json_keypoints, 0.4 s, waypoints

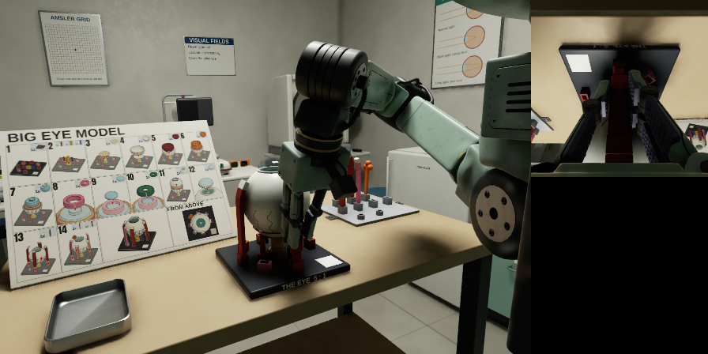R 415 236 93, 36 6 -93, -17 99 0, 21. Base. Camera -59 412 282, 95 -25 -20, -26 -96 -4
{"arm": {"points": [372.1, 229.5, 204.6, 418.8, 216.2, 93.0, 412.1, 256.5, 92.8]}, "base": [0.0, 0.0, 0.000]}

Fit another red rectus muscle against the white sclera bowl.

{"arm": {"points": [377.3, 230.4, 198.8, 420.2, 220.0, 86.0, 414.7, 252.9, 85.8]}}
